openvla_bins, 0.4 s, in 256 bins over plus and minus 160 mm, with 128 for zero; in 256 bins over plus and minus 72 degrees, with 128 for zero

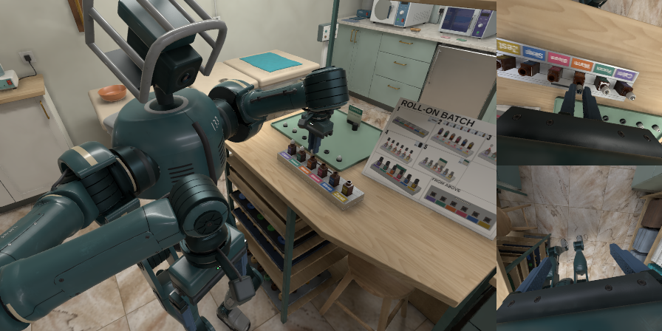R -53 216 474, 4 80 60, -64 48 -60, 110. L 234 -62 1017, 3 80 59, -53 -49 69, 14. Base. Camera 685, -4 -80 -60

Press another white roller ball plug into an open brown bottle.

128 128 128 128 128 128 255 128 130 129 128 128 128 1 128 128 128
